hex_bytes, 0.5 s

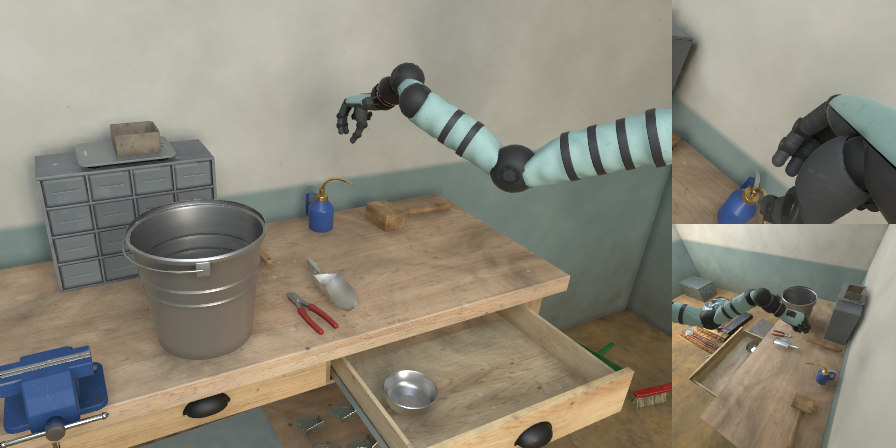R 47 410 1368, -21 96 20, -57 -29 77, 27, tips 15 26 124, 22 68 125, 5 68 125, -11 40 66, -27 37 59. Base. Camera 1646, 2 44 90, 100 -4 0

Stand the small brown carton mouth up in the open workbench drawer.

79C9EB661863724956B70800800800800800800800800800800800800800800800800800800
